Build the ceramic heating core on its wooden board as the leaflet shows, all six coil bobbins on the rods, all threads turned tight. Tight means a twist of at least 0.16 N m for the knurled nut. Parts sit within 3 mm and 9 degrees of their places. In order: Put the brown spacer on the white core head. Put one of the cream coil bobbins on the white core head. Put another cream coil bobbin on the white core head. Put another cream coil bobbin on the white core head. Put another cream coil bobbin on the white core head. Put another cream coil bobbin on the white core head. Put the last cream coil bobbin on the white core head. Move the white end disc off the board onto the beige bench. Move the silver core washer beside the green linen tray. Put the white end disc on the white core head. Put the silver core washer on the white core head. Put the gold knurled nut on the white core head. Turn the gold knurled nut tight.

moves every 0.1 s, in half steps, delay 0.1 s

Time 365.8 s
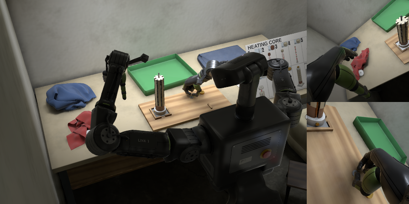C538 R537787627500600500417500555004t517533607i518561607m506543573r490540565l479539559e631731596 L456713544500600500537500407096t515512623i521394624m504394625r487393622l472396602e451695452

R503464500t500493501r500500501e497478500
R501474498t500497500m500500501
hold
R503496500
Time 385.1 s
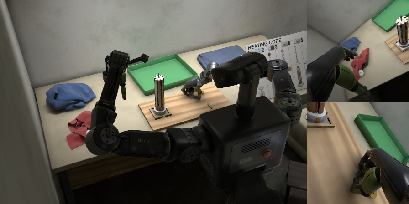C538 R537791627500600500417500555018t517524606i517570608m506543574r490540566l479539559e631733596 L456713544500600500537500407096t515512623i521394624m504394625r487393622l472396602e451695452

Ri500495500
Ri500495500
R503498500t500501500i500495500
Rt499497500i500495500
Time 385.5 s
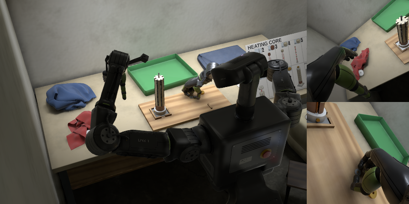C538 R537791627500600500417500555009t518529607i518563608m506543574r490540566l479539559e631732596 L456713544500600500537500407096t515512623i521394624m504394625r487393622l472396602e451695452

Rt499496500i500495500
Ri501495500
Ri501495500
Ri501495500
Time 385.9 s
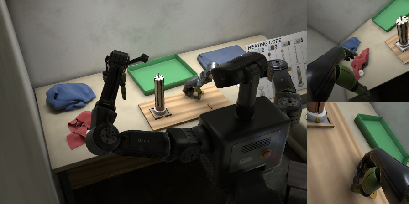C538 R537791627500600500417500555010t517526606i519557608m506543574r490540566l479539559e631733596 L456713544500600500537500407096t515512623i521394624m504394625r487393622l472396602e451695452

Ri500495500
Rt500502499i500499499
Rt501505499i501497498m500500498r500500498l500500498
Rt501505500i501498500m500500501r499500500l500500501
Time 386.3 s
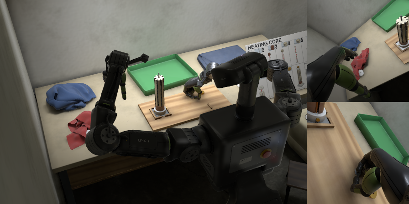C538 R537791627500600500417500555007t517526606i519553608m506543574r490540566l479539559e631733596 L456713544500600500537500407096t515512623i521394624m504394625r487393622l472396602e451695452

Rt501504500i500498500l500500501
Rt500504501r500500501l500500501
Rt500505500
Rt500505500
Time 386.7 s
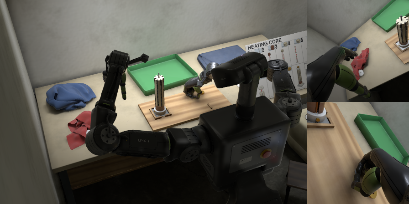C538 R537791627500600500417500555000t518533607i519551607m507543575r490540566l479539560e631733596 L456713544500600500537500407096t515512623i521394624m504394625r487393622l472396602e451695452

Rt500505500
Rt500505500
Rt500505500
Rt500505500
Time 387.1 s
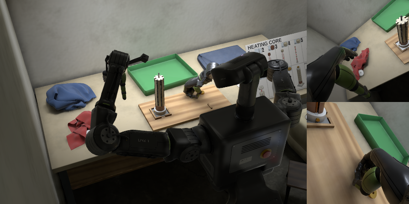C538 R537791627500600500417500555000t518538607i519552608m507543575r490540566l479539560e631733596 L456713544500600500537500407096t515512623i521394624m504394625r487393622l472396602e451695452

Rt500502499
Rt500502498i500497499m500500498r500500499l500500499
Rm500500497r500500497l500500497
R503490500t500500499i500499499r500500498l500500498
R503478500t500494501i499507500m499500500l501500500
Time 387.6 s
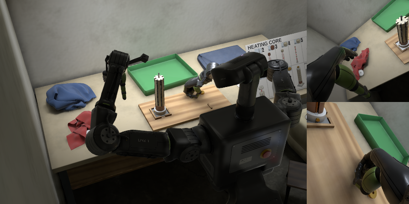C538 R537791627500600500417500555000t517539606i519551608m507544572r490540564l478539558e631732596 L456713544500600500537500407096t515512623i521394624m504394625r487393622l472396602e451695452

R503468500t500488501i498516500m500500502r500500502
R502462497t500487500i498517500m500500502l500500502
R502462497t500490500
R503464500t499494501i499506500l500500501
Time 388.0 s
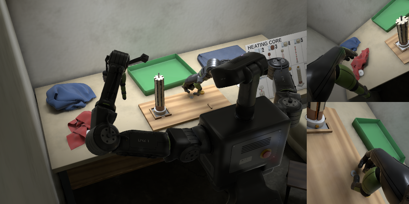C538 R537783627500600500417500555014t517527606i517568607m506543574r490540566l479539559e632729596 L456713543500600500537500407096t515512623i521394624m504394625r487393622l472396602e451695452

R503474500t500497500
hold
hold
hold
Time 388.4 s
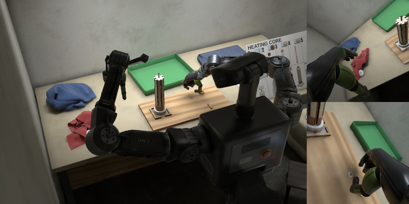C538 R537780627500600500417500555018t517524607i517570608m506543574r490540566l479539560e632728596 L456713544500600500537500407096t515512623i521394624m504394625r487393622l472396602e451695452

R500514500e494500501
R500530500
R501538498
R503538500
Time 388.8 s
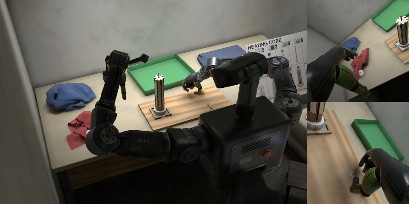C538 R537785627500600500417500555018t517524606i517570608m506543574r490540566l479539560e632729596 L456713543500600500537500407096t515512623i521394624m504394625r487393622l472396602e451695452

R503530500
R503518500
R502508497
hold
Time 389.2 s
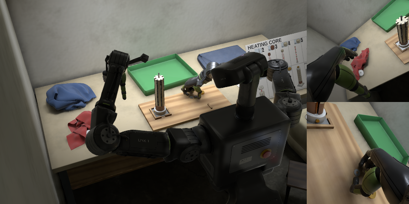C538 R537791627500600500417500555018t517524606i517570608m506543574r490540566l479539560e631732596 L456713544500600500537500407096t515512623i521394624m504394625r487393622l472396602e451695452

R503498500
hold
Rt500505500i500495500
hold
hold
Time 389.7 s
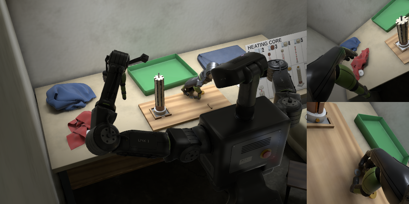C538 R537791627500600500417500555015t517526607i517568608m506543574r490540566l479539560e631732596 L456713544500600500537500407096t515512623i521394624m504394625r487393622l472396602e451695452

Ri500495500
Rt500501500i500495500
Rt500501500
Rt500503500i500495500
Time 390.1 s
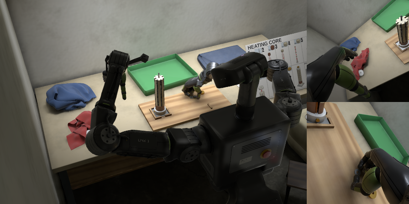C538 R537791627500600500417500555009t517529607i518562608m507543574r490540566l479539560e631732596 L456713544500600500537500407096t515512623i521394624m504394625r487393622l472396602e451695452

Rt500504500i500495500
Rt500504500i500495500
Rt500503500i501495500
Rt500503500i501495500
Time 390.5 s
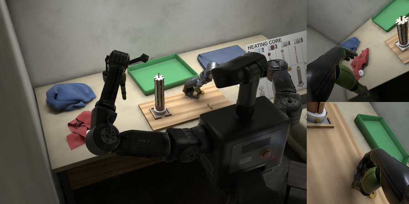C538 R537791627500600500417500555001t517534607i518556608m507543574r490540566l479539560e631732596 L456713544500600500537500407096t515512623i521394624m504394625r487393622l472396602e451695452

Rt500503500i501495500
Rt500503500
Rt500503500
Rt500504500
Rt500504500
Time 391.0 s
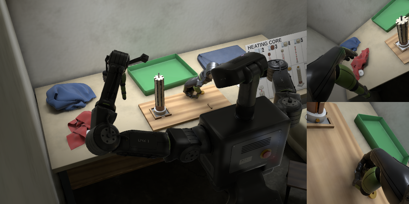C538 R537791627500600500417500555000t517537607i519552608m507543574r490540566l479539560e631732596 L456713544500600500537500407096t515512623i521394624m504394625r487393622l472396602e451695452

Rt500505499
Rt500501499i500497499
Rt500502498i500496498m500500498r500500498l500500498
R501496498i500497498
R501486498t501498499i500503499
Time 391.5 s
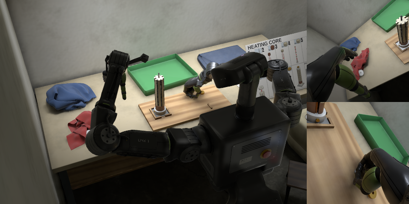C538 R537791627500600500417500555000t517539607i519551608m507543573r490540565l479539559e631732596 L456713544500600500537500407096t515512623i521394624m504394625r487393622l472396602e451695452

R503472500t500491500i498512500m500500501r500500501l500500501
R503464500t500486501i498516500m500500502
R504462498t499489499i498516500
R503464500t500491501
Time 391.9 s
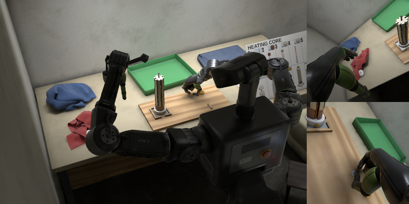C538 R537784627500600500417500555012t517528607i517566608m507543574r490540565l478539559e632730596 L456713543500600500537500407096t515512623i521394624m504394625r487393622l472396602e451695452

R503468500t500496500
R501480498
hold
hold
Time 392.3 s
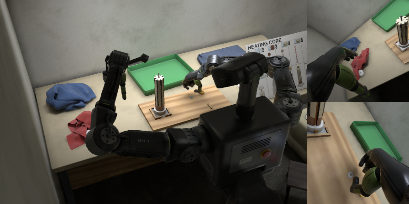C538 R537780627500600500417500555018t517524607i517570607m507544574r490540566l478539559e632728596 L456713544500600500537500407096t515512623i521394624m504394625r487393622l472396602e451695452

R503514500e497500500
R503532500
R504540498
R502538497
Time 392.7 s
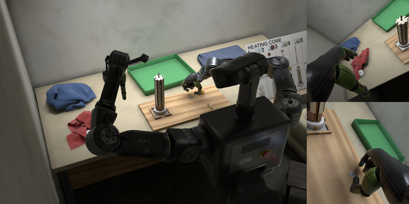C538 R537785627500600500417500555018t517524607i517570607m507544574r490540566l478539559e632729596 L456713543500600500537500407096t515512623i521394624m504394625r487393622l472396602e451695452

R504530498
R503520500
hold
hold
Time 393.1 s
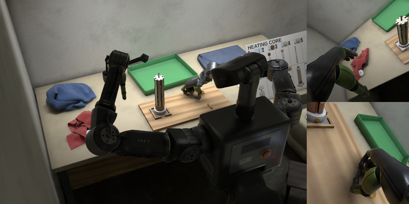C538 R537791627500600500417500555018t517524607i517570607m507544574r490540566l478539559e631732596 L456713544500600500537500407096t515512623i521394624m504394625r487393622l472396602e451695452

hold
hold
Rt500505500i500495500
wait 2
Ri500495500
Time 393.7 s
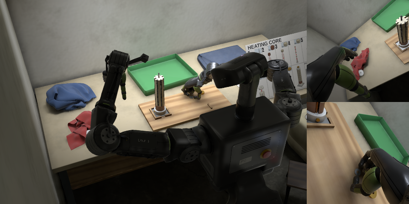C538 R537791627500600500417500555012t517528607i517566608m507544574r490540566l478539559e631732596 L456713544500600500537500407096t515512623i521394624m504394625r487393622l472396602e451695452

hold
Rt500501500i500495500
Rt501502500i501495500
Rt501503500i501495500
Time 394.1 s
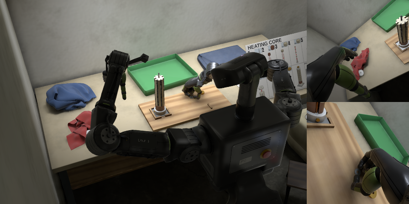C538 R537791627500600500417500555008t517530607i518562608m507544574r490540566l478539559e631732596 L456713544500600500537500407096t515512623i521394624m504394625r487393622l472396602e451695452

Rt500504500i500495500
Rt500504500i501495500
Ri501495500
Rt500503500i501495500
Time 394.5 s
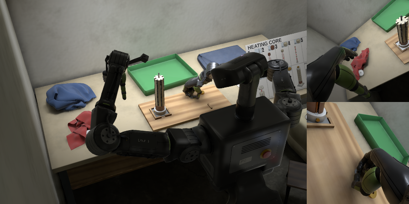C538 R537791627500600500417500555001t518534607i519556608m507544574r490540566l478539559e631732596 L456713544500600500537500407096t515512623i521394624m504394625r487393622l472396602e451695452

Rt500503500i500496500
Rt500503500
Rt500504500
Rt500505500
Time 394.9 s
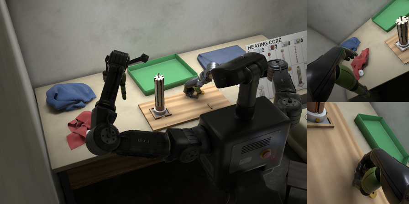C538 R537791627500600500417500555000t518537607i519551608m507544574r490540566l478539559e631732596 L456713544500600500537500407096t515512623i521394624m504394625r487393622l472396602e451695452

Rt500505500
Rt500501499i500498499
Rt500502498i500497498m500500498r500500498l501500499
Ri501497498l501500498
R501486498t500498499i500503499l500500499
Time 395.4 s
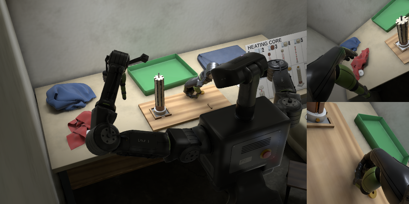C538 R537791627500600500417500555000t517539607i519551608m507544573r490540565l479539559e631732596 L456713544500600500537500407096t515512623i521394624m504394625r487393622l472396602e451695452

R501472498t500491500i499512500m499500501r500500501l500500501
R503464500t500486500i498516500r500500502
R504462498t500488499i498516500m500500502
R503462500t499491500m500500501l500500501
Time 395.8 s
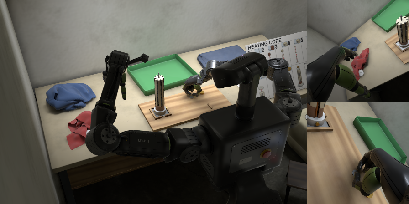C538 R537786627500600500417500555009t517530606i518564608m506544573r490540565l479539559e632730596 L456713543500600500537500407096t515512623i521394624m504394625r487393622l472396602e451695452

R503468500i499504500
R501480498t500498501
hold
hold
